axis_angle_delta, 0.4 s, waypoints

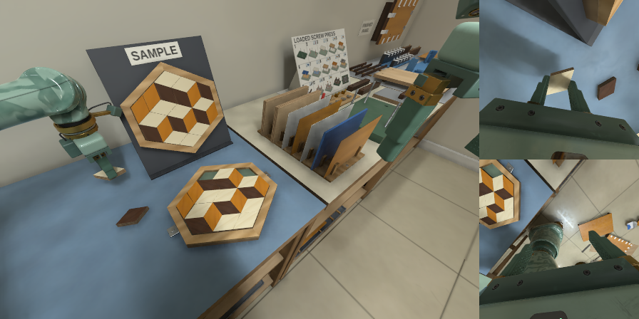R 379 -256 280, 0 0 -100, 0 -100 0, 110. L 586 321 68, 0 2 -100, -72 -70 -1, 37. Base. Camera 222 -6 420, 73 -5 -68, -7 -100 0

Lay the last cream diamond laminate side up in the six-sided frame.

right position: 0.0 0.0 0.0; rotation: -0.05 -1.00 -0.02 0.1
left position: -3.1 -16.4 -0.1; rotation: -0.02 0.01 1.00 11.8; gripper: 2.7
base: 0.0 0.0 0.0
